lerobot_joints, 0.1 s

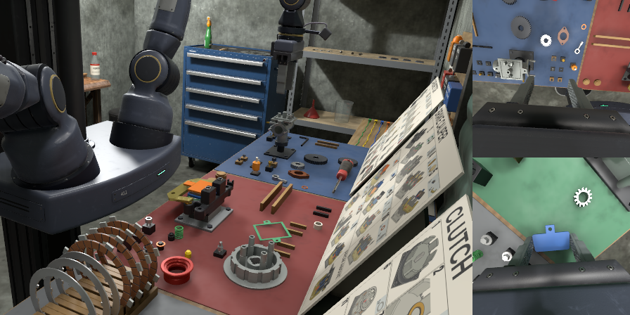R joints 57 53 -24 40 20 60 -33, 336 -795 18, 16 -13 -98, -66 -75 0, 64. L joints 14 4 5 103 -21 71 -2, 380 330 224, 0 0 -100, 0 -100 0, 60. Torso joints 531. Base. Camera 687 -714 411, -36 87 -34, 91 40 8
{"right_j1.pos": 57.4, "right_j2.pos": 53.5, "right_j3.pos": -24.2, "right_j4.pos": 39.6, "right_j5.pos": 20.0, "right_j6.pos": 60.3, "right_j7.pos": -33.1, "right_grip.pos": 58, "left_j1.pos": 13.7, "left_j2.pos": 3.8, "left_j3.pos": 5.3, "left_j4.pos": 102.9, "left_j5.pos": -21.2, "left_j6.pos": 71.3, "left_j7.pos": -1.7, "left_grip.pos": 54, "t1.pos": 530.6, "forward.pos": 0.0, "left.pos": 0.0, "turn_left.pos": 0.0}

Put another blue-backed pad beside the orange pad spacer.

{"right_j1.pos": 55.6, "right_j2.pos": 48.6, "right_j3.pos": -24.8, "right_j4.pos": 42.5, "right_j5.pos": 18.9, "right_j6.pos": 62.3, "right_j7.pos": -33.1, "right_grip.pos": 50, "left_j1.pos": 13.8, "left_j2.pos": 3.8, "left_j3.pos": 5.3, "left_j4.pos": 103.0, "left_j5.pos": -21.2, "left_j6.pos": 71.2, "left_j7.pos": -1.8, "left_grip.pos": 54, "t1.pos": 530.8, "forward.pos": 0.1, "left.pos": 0.0, "turn_left.pos": 0.0}
